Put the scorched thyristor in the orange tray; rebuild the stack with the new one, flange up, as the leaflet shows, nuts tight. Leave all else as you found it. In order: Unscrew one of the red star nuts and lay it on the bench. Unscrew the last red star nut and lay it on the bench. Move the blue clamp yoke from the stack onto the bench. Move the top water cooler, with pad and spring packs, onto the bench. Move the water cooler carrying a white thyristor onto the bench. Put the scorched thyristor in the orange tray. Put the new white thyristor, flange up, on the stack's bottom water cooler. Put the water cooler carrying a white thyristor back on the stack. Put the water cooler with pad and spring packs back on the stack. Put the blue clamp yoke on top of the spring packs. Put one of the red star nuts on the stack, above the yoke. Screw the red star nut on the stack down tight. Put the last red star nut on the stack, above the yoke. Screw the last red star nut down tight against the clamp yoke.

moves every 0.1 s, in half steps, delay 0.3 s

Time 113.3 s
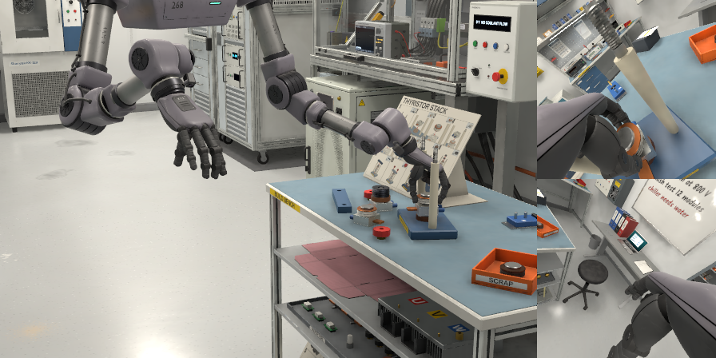C515 R467590609500600500571500430096t515488623i526605624m505606625r484606622l460602603e398575679 L604648746500600501400500499047t515485624i523423625m505423626r488457556l472460551e512580787

hold
L500500500
hold
hold
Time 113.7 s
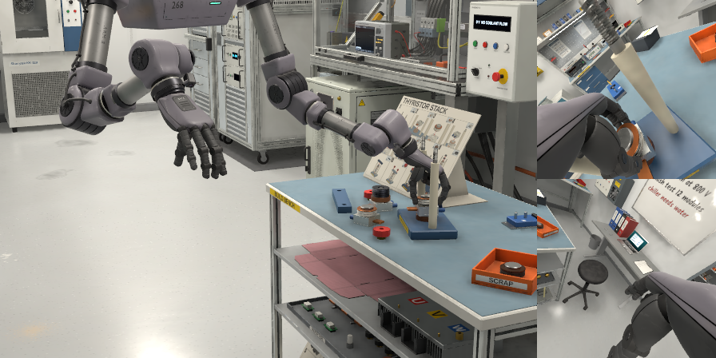C515 R467590609500600500571500430096t515488623i526605624m505606625r484606622l460602603e398575679 L604648746500600501400500499047t515485624i523424625m505424625r488457556l472460551e512580787

hold
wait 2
L500502500
hold
hold
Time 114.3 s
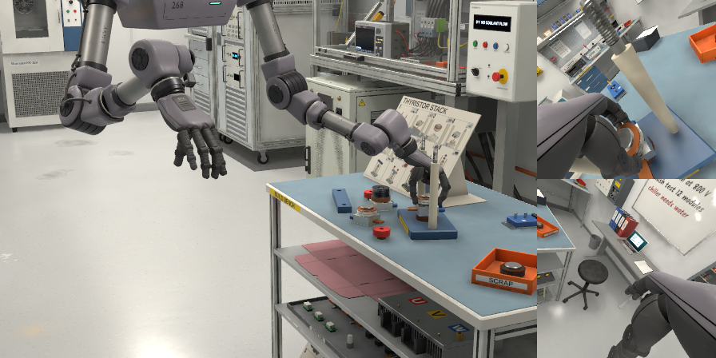C515 R467590609500600500571500430096t515488623i526605624m505606625r484606622l460602603e398575679 L604648746500600501400500499047t515485624i523424625m505424625r488457556l472460551e513580787

hold
L500498500
L500496500
L500494500499500502500
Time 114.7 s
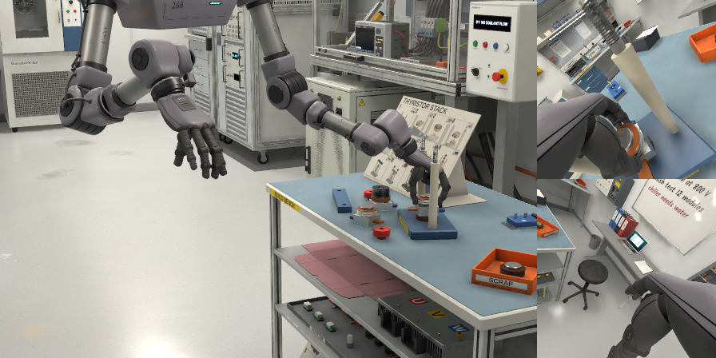C515 R467590609500600500571500430096t515488623i526605624m505606625r484606622l460602603e398575679 L604648746500600501400500499047t515485624i523424625m505424625r488457556l472460551e513580787

L500492500
hold
L500496500
hold
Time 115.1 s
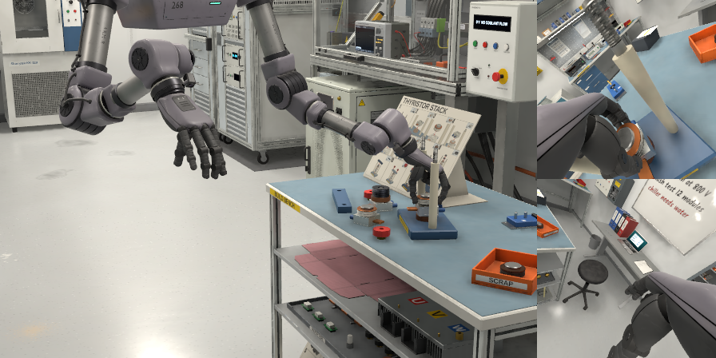C515 R467590609500600500571500430096t515488623i526605624m505606625r484606622l460602603e398575679 L604647746499600500400499498047t515485624i523424625m505424625r488457556l472460551e513580788

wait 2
Lt501479496i500509499
L501500502
L503502503
L501506502
L502506501
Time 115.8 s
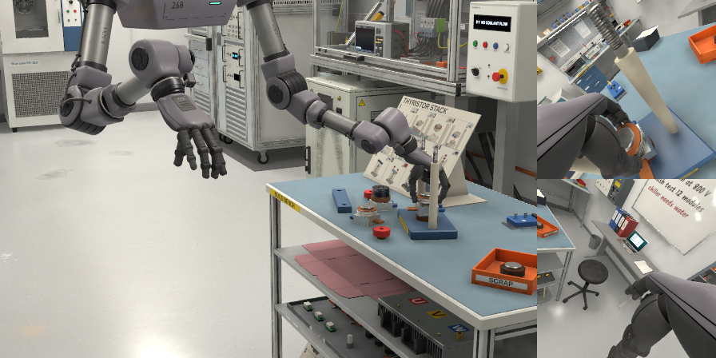C515 R467590609500600500571500430096t515488623i526605624m505606625r484606622l460602603e398575679 L604647746499600500400499499047t515485624i523424625m505424625r488457556l472460551e512580788

L500506500
L502504501
hold
L500498500
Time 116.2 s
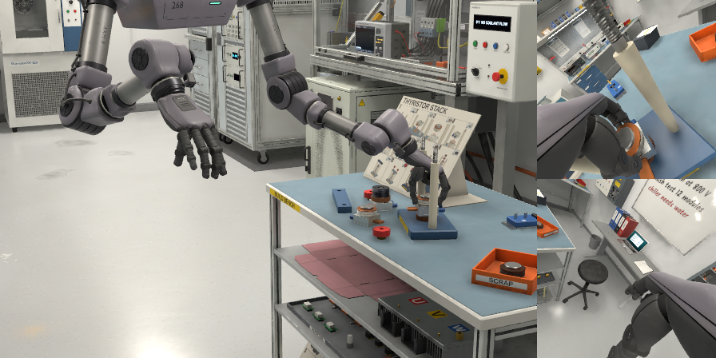C515 R467590609500600500571500430096t515488623i526605624m505606625r484606622l460602603e398575679 L604649746499600500400499499047t515485624i523423625m505424625r488457556l472460551e513580788

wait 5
L500500500t501482497i500508499m500509497
Lt501492499i500503500m500504499
Lt500501500i500499500m500500501
Lm500499500
Li500499500
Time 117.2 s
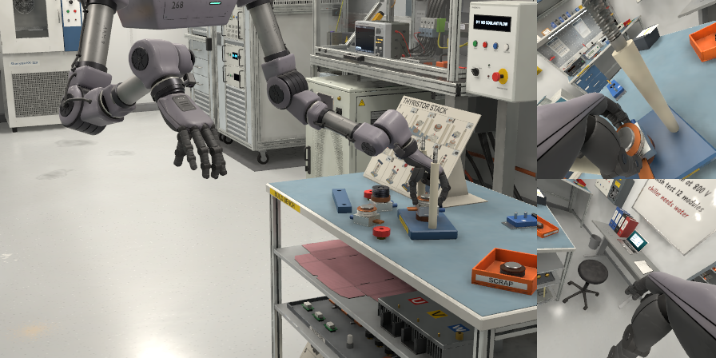C515 R467590609500600500571500430096t515488623i526605624m505606625r484606622l460602603e398575679 L604649746499600500400499499049t515486624i523423625m505423626r488457556l472460551e513580788

Lt500501500i500499500m500499500
Lt500502500i500498500m500498500
Lt500505500i501494500m500493500r500501502l500501502
Lt500505500i501493500m500492500r500501505l500501504
Lm500495500r500501505l500501504
Lt501501500r500501505l500501505
Lr500501504
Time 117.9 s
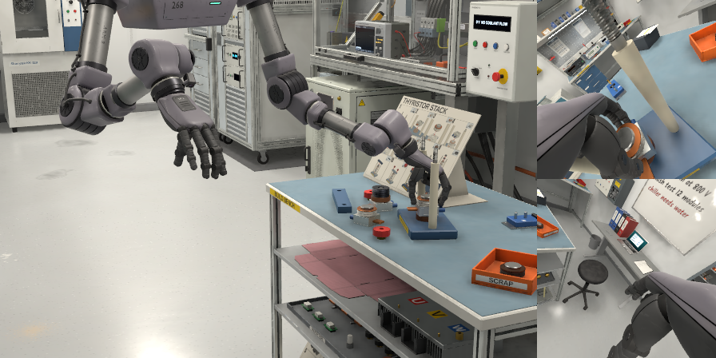C515 R467590609500600500571500430096t515488623i526605624m505606625r484606622l460602603e398575679 L604649746499600500400499499060t514491624i524416625m505416626r488458558l472461553e513580788

Li500499500m500499500r500502504l500501503
L500488500t500503500i500497500m500497500r500501503l500501502
L500474500
L492460500
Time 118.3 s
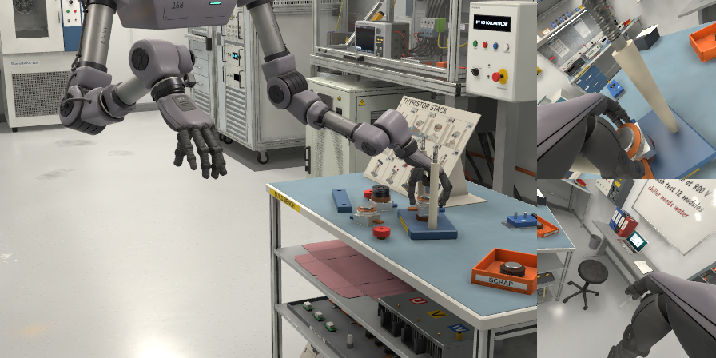C515 R467590609500600500571500430096t515488623i526605624m505606625r484606622l460602603e398575679 L604649746499600500400499499063t515492624i524414625m505414626r489459564l473462558e513580788

L481450501
L452460500
L424478499t500501500i500499500m500499500
L411496501504514499500t500502500i500498500m500498500
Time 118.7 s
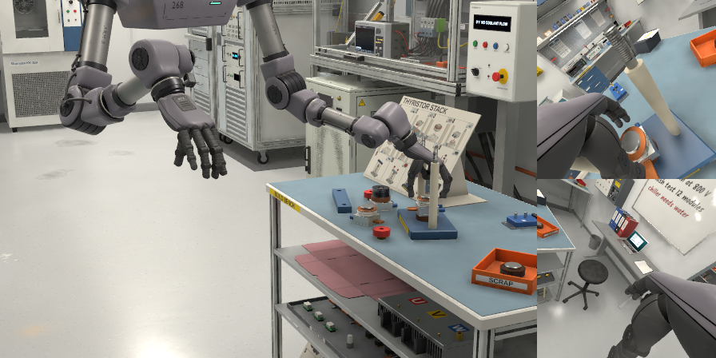C515 R467590609500600500571500430096t515488623i526605624m505606625r484606622l460602603e398575679 L602641746499600500400499498069t515495624i524412625m505411626r489460566l473462559e510581790

L417504507511532499500
L435510512515550498500t500501500
L450514516518562496500
L462514519520570495500
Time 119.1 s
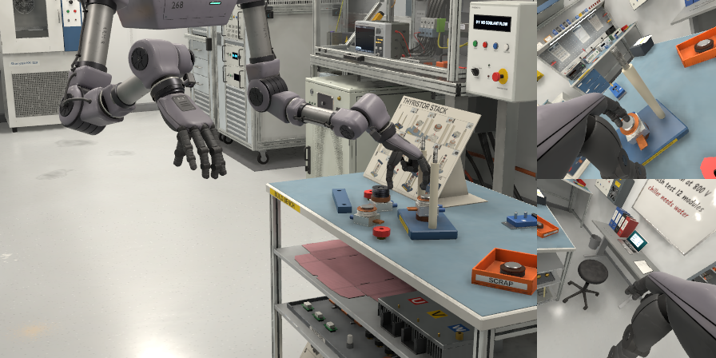C515 R467590608500600500571500430096t515488623i526605624m505606625r484606622l460602603e398575679 L588638747500600502400500505071t515496624i524410625m505410626r489460566l473462559e499583794

L465514522519574491500
L468516520518572488500
L467516522516572488500
L467516522512574485500
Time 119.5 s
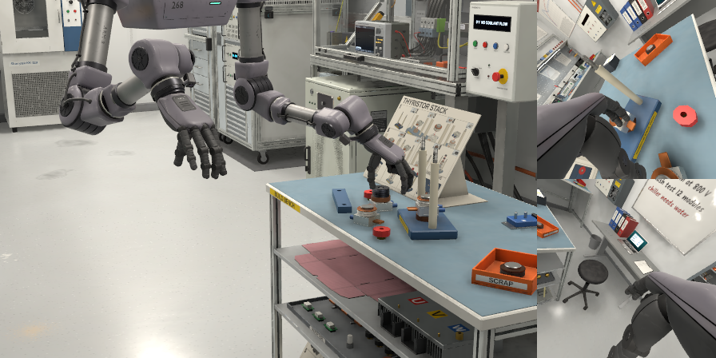C515 R467590608500600500571500430096t515488623i526605624m505606625r484606622l460602603e398575679 L577641751511598516417500556072t515497624i524410625m505409626r489460566l473462559e487583805

L467514524509572482500
L466516526507572481500
L466516526505572481500
L468516527501572480500
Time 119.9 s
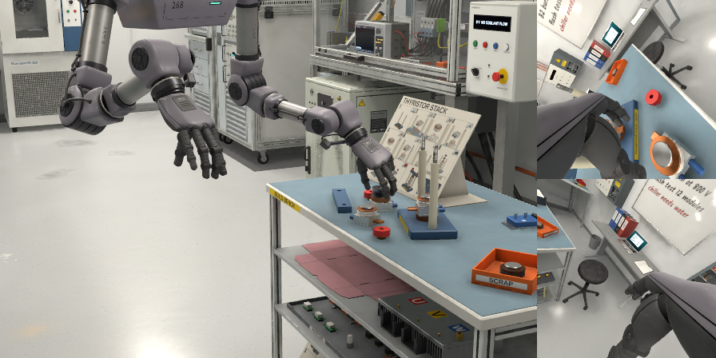C515 R467590609500600500571500430096t515488623i526605624m505606625r484606622l460602603e398575679 L571644756531594515457500590072t515497624i524410625m505409626r489460566l473462559e483581817

L470516529499572479500
L469516531497572481500
L471516530494572482500
L474516528492570483500
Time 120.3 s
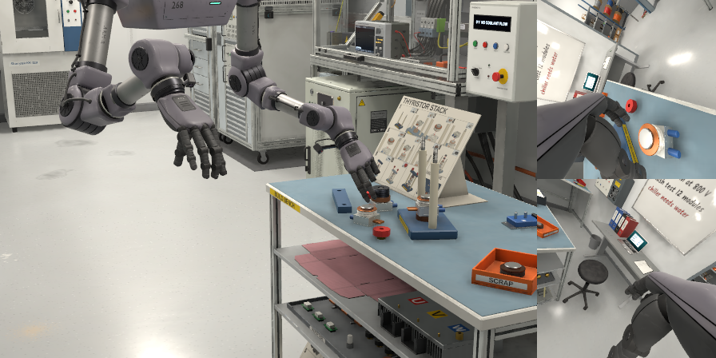C515 R467590608500600500571500430096t515488623i526605624m505606625r484606622l460602603e398575679 L564647761549587495510500599072t515497624i524410625m505409626r489460566l473462559e485575833

L477514525491564487500
L482510520490548491500
L490506514491534494500
L496504507496518499500
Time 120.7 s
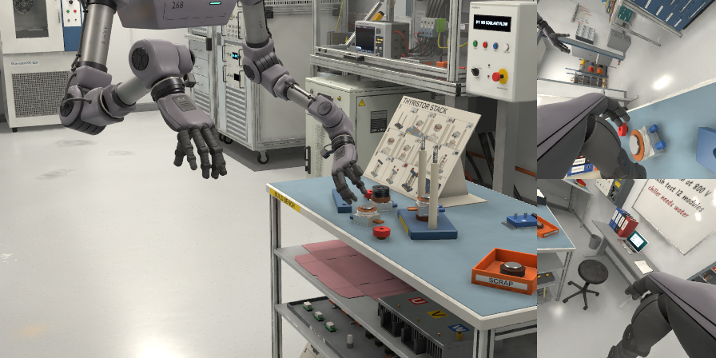C515 R467590609500600500571500430096t515488623i526605624m505606625r484606622l460602603e398575679 L559649765552580469552499585072t515497624i524410625m505409626r489460566l473462559e494569843

hold
hold
L500500500
hold
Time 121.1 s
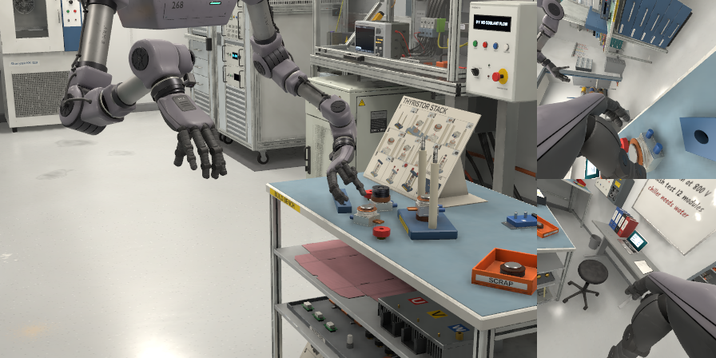C515 R467590609500600500571500430096t515488623i526605624m505606625r484606622l460602603e398575679 L556650767547576455569500572072t515497624i524410625m505409626r489460566l473462559e502565847

hold
hold
hold
L499500502
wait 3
L507510496
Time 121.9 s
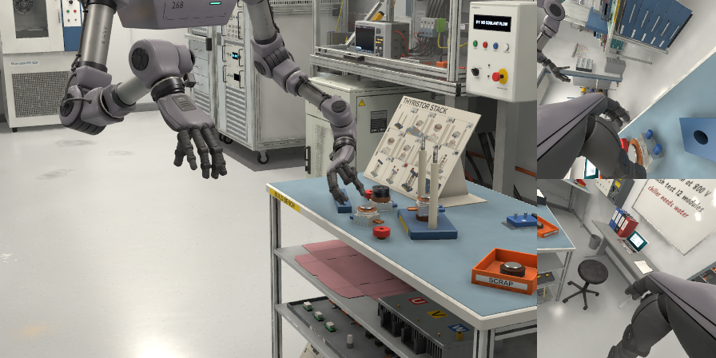C515 R467590609500600500571500430096t515488623i526605624m505606625r484606622l460602603e398575679 L556650767546576455569500572072t515497624i524410625m505409626r489460566l473462559e502565847

L513520491
L519530484
L524538481
L526540478
L525538478
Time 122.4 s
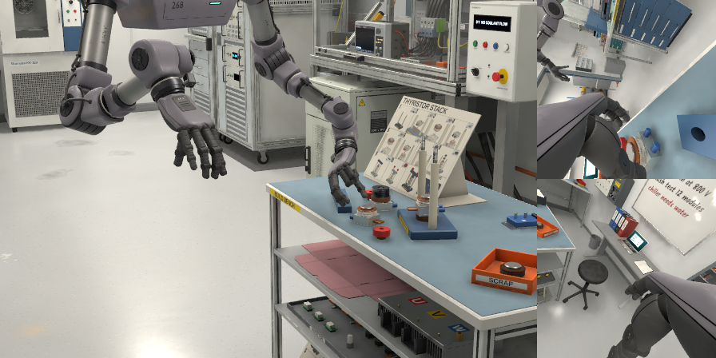C515 R467590609500600500571500430096t515488623i526605624m505606625r484606622l460602603e398575679 L558653766546576455569500572072t515497624i524410625m505409626r489460566l473462559e503568842

L517530482
L514524487
hold
L502504499
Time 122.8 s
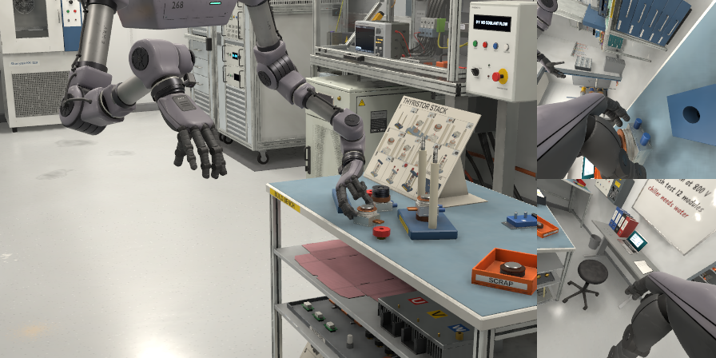C515 R467590608500600500571500430096t515488623i526605624m505606625r484606622l460602603e398575679 L563662761546576455569501572072t515497624i524410625m505409626r489460566l473462559e506573832

Lt500496500i500504500m500503500
Lt500495500i500505500m500505500
Lt500495500
Lt500495500i499506500m500505500
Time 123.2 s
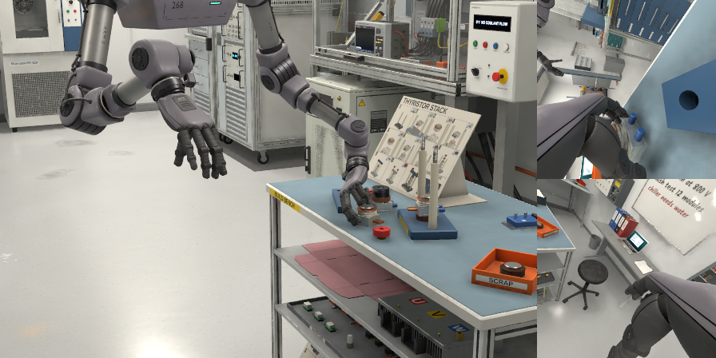C515 R467590609500600500571500430096t515488623i526605624m505606625r484606622l460602603e398575679 L565663760546576455569501572072t515497624i525409625m505409626r489460566l473462559e507574829

Lt500496500m500505500
Lt500496500i499506500m500505500
Lt500496500i499506500m500505500
Lt500496500m500505499
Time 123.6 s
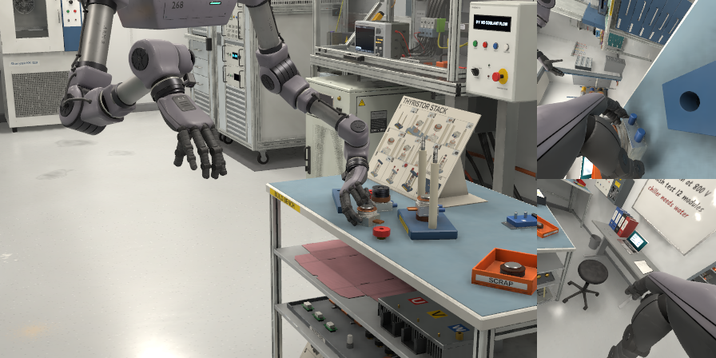C515 R467590608500600500571500430096t515488623i526605624m505606625r484606622l460602603e398575679 L565664760546576455569501572062t515491624i524412625m505416626r489460566l473462559e507574829

Lt500496500i499506500m500506499
L501502502t500496500i499506501m500501500
Lt500501500
Li499505500
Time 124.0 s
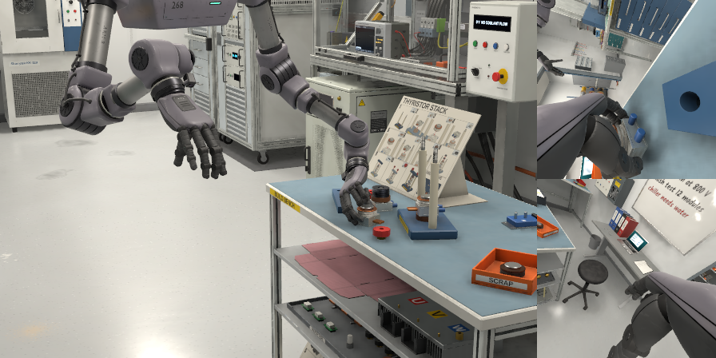C515 R467590608500600500571500430096t515488623i526605624m505606625r484606622l460602603e398575679 L565664760546576455569501572053t515486624i524415625m505421625r489460566l473462559e507574829

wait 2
Li500505500
hold
Li500505500
Lt500496500i500502500m500503499
Lt501484498i499507499m500508498r500500498l500500498
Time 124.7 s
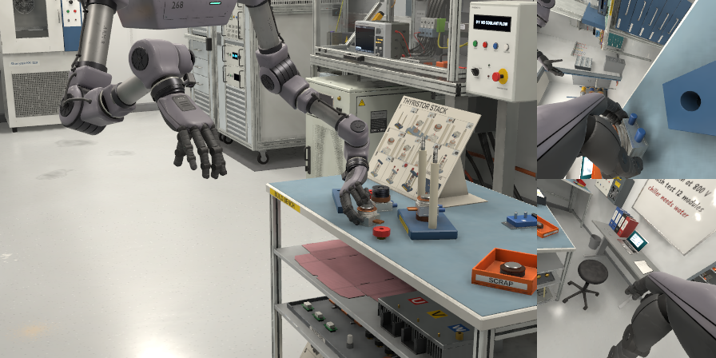C515 R467590608500600500571500430096t515488623i526605624m505606625r484606622l460602603e398575679 L565663760546576455569501572051t515486624i523421625m505421626r489460566l473462559e507574829

Lt502474495i499513498m500513497r500500497
Lt502472493i499515497m500515496l500500497
Lt502472493i499516497m500516495r500500497
Lr500500497l500500498
Lm500516496l500500498
Lr500500497l500500498
L499496504
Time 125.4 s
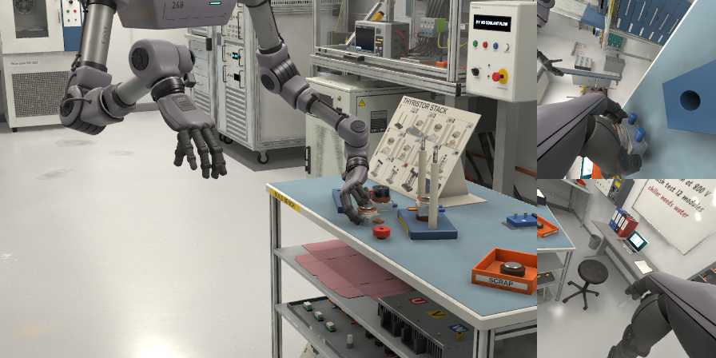C515 R467590608500600500571500430096t515488623i526605624m505606625r484606622l460602603e398575679 L565664760546576455569501572046t515483624i523422625m505422625r489460562l473462556e507574829

L499484504502498499500r500499497l500499498
L505464495502492499500
L514442485500478500500
L522428473500462500500t502472493r500499499l500499498
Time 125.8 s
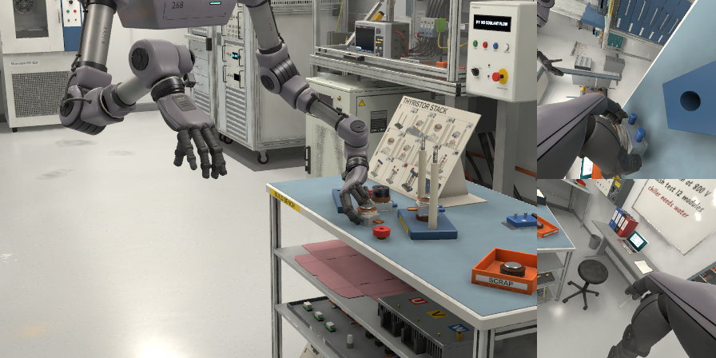C515 R467590608500600500571500430096t515488623i526605624m505606625r484606622l460602603e398575679 L564663760546577455569501573046t515483624i523422625m505422625r489460559l473462554e506574831

L529426462500446500500
L538428452499434498500
L547428448497430497500
L555438457497438497500
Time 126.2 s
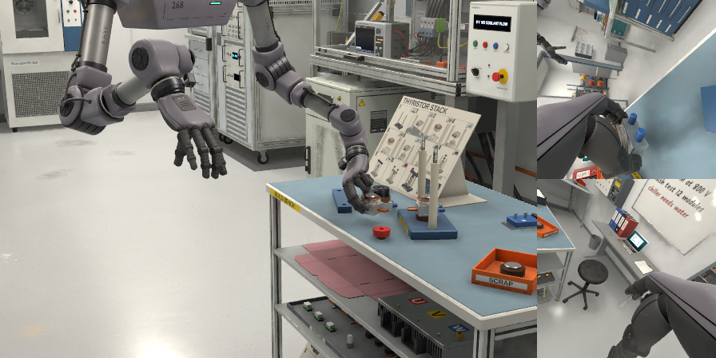C515 R467590609500600500571500430096t515488623i526605624m505606625r484606622l460602603e398575679 L568651757554577467553500585046t515483624i523422625m505422625r488458557l473461552e499573834

L564454467499452496500
L570474479499468496500
L575492489
L575502497501496498500
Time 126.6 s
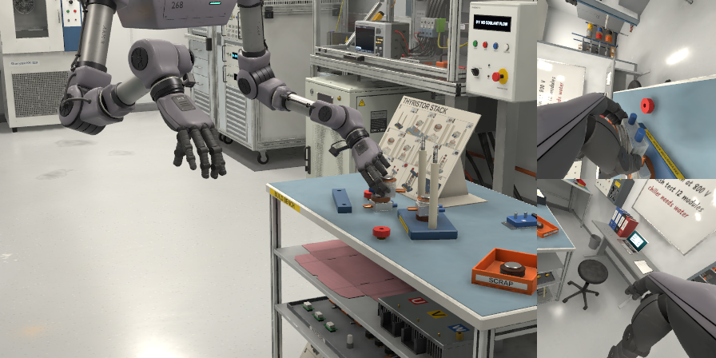C515 R466590608500600500571500430096t515488623i526605624m505606625r484606622l460602603e398575679 L577639749563577491514501599046t515483624i523422625m505422625r488458557l472461551e490579824

L576504501
L562504502
L545502502
L525500500
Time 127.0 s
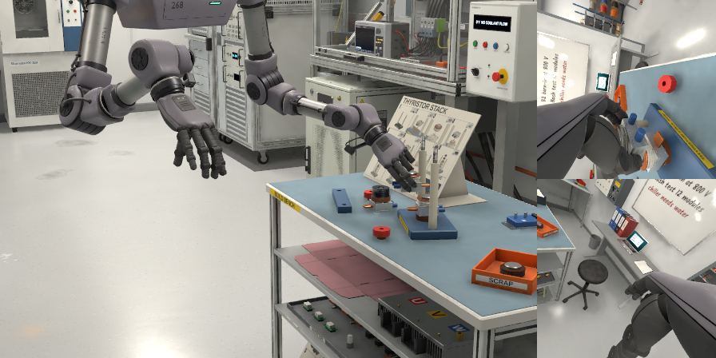C515 R467590609500600500571500430096t515488623i526605624m505606625r484606622l460602603e398575679 L593637747564576499499501600046t515483624i523422625m505422625r488458557l472461551e499581816

L511498499
hold
hold
hold
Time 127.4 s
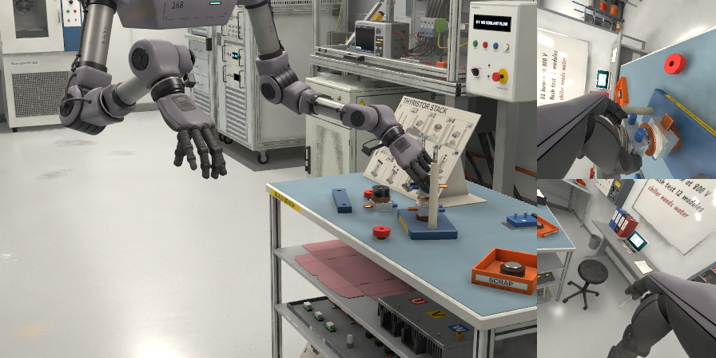C515 R467590609500600500571500430096t515488623i526605624m505606625r484606622l460602603e398575679 L603638747565576500499501600046t515483624i523422625m505422625r488458557l472461551e508580813

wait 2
L498502499
L498506499
L498508499502498501500
L499506498
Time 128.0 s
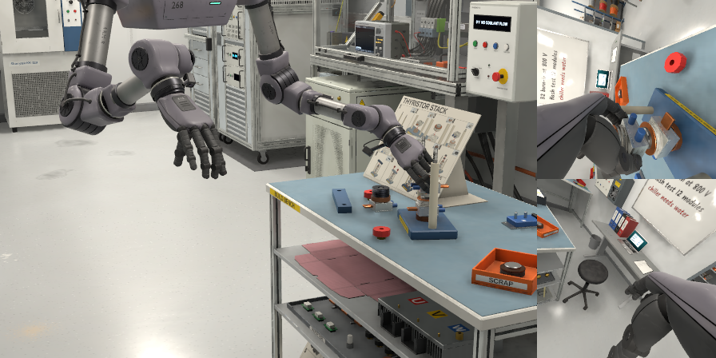C515 R467590609500600500571500430096t515488623i526605624m505606625r484606622l460602603e398575679 L603638747565576500499501600046t515483624i523422625m505422625r488458557l472461551e508580813

L499508498
L500508500
L500508500501500498500
L501506498
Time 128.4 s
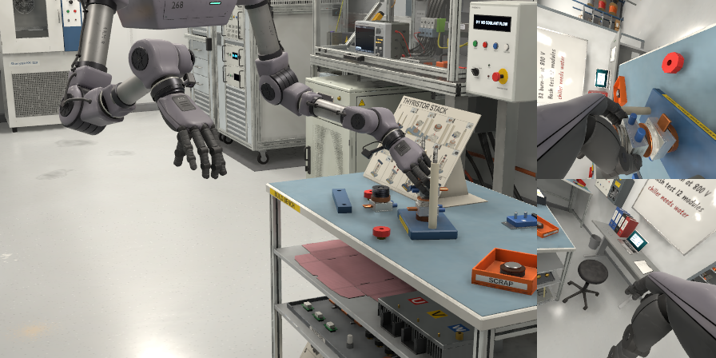C515 R467590608500600500571500430096t515488623i526605624m505606625r484606622l460602603e398575679 L603640747565576501498500600046t515483624i523422625m505422625r488458557l472461551e507580811

L500506500
L500504500
hold
hold
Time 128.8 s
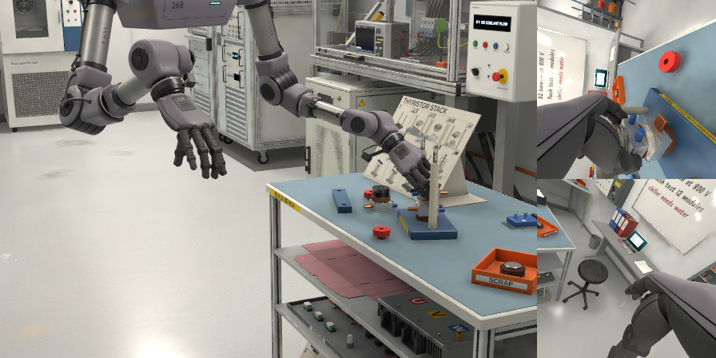C515 R467590609500600500571500430096t515488623i526605624m505606625r484606622l460602603e398575679 L603642747565576501498500600046t515483624i523422625m505422625r488458557l472461551e507580810

hold
L500498500
hold
hold
hold
L500498500
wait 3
L500500500t501480496i499511499m500511498r500499499l500499500
Lt500494500i500503500m500503500r500499500
Lt500501500i500499500m500499500r500501500l500501500
Lr500501501l500501500
Li500499500m500499500
Lt500500499i500499500m500499500
Lt500503500i500497500m500497500
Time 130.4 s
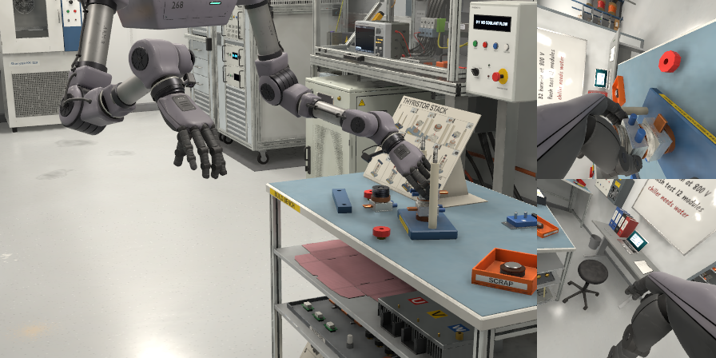C515 R467590608500600500571500430096t515488623i526605624m505606625r484606622l460602603e398575679 L603642747565576501498500600050t515485625i523421625m505421626r488458556l472461551e507580810

Lt500508500i501493500m500493500r500501503l500501503
Lr500501505l500501505
Lt500504500i500497500m500497500r500502506
L498498499r500501505l500501505
L492492500t500503500i500497500m500497500r500500504
L481480501t500504500i500496500m500496500l500500503
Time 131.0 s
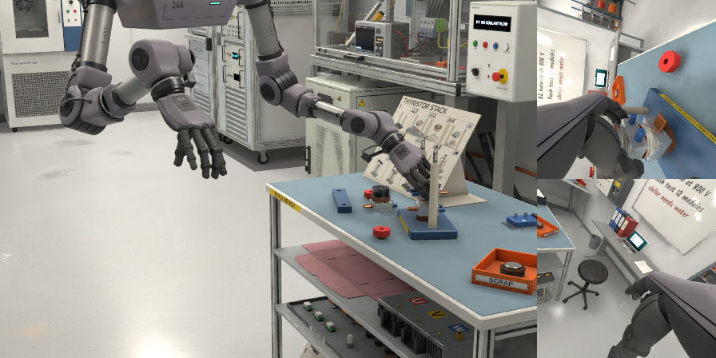C515 R467590609500600500571500430096t515488623i526605624m505606625r484606622l460602603e398575679 L603642747565576501498500600064t515493624i524414625m505414626r489459561l473462555e507580810

L465462501
L453450504499500502500t500497500i500503500m500503500r500500501
L448452515499498512500t500494500m500503499
L450466534500494523500t501484500i499508500m500507499r500500498l500500498
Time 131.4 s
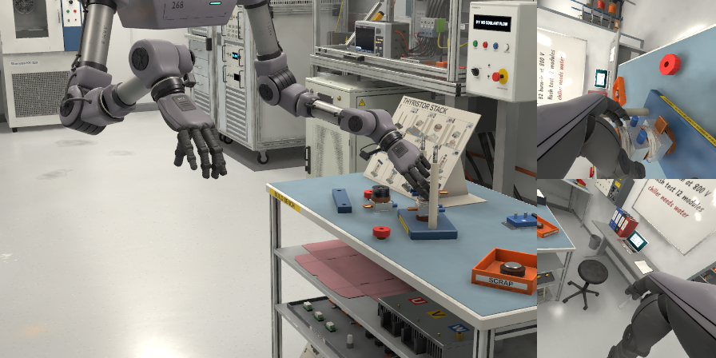C515 R467590609500600500571500430096t515488623i526605624m505606625r484606622l460602603e398575679 L600639747565576501498500600070t515496624i524411625m505411626r489460565l473463559e503580813

L456488559498490539500t500499500i500502500m500501500r500501500l500500501
L460506580497488551500r500500501l500500501
L474520592495488557500i500498500m500499500l500500501
L485530597494486561500
